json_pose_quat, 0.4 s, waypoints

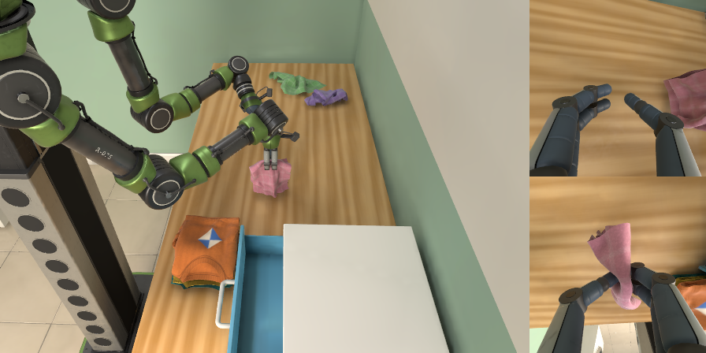R 483 195 928, 0 0 -100, 0 -100 0, 0, tips 0 -5 142, 12 7 145, -12 8 145. L 478 396 921, 56 -16 -81, -10 -99 13, 18, tips 0 18 146, 12 -17 147, -12 -17 146. Base. Camera 505 -779 1765, -3 74 -67, 100 3 -1
{"right": {"position": [0.483, 0.195, 0.928], "rotation": [0.001, 1.000, 0.001, 0.001], "gripper": 0.000, "thumb": [0.000, -0.005, 0.142], "index": [0.012, 0.007, 0.145], "middle": [-0.012, 0.008, 0.145]}, "left": {"position": [0.478, 0.396, 0.921], "rotation": [0.078, 0.951, -0.028, 0.299], "gripper": 0.018, "thumb": [0.000, 0.018, 0.146], "index": [0.012, -0.017, 0.147], "middle": [-0.012, -0.017, 0.146]}, "base": [0.000, 0.000, 0.000]}

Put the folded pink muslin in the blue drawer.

{"right": {"position": [0.483, 0.195, 0.937], "thumb": [0.000, 0.010, 0.134], "index": [0.012, -0.006, 0.139], "middle": [-0.012, -0.005, 0.139]}, "left": {"position": [0.478, 0.395, 0.931], "thumb": [0.000, 0.018, 0.145], "index": [0.012, -0.018, 0.147], "middle": [-0.012, -0.017, 0.147]}}
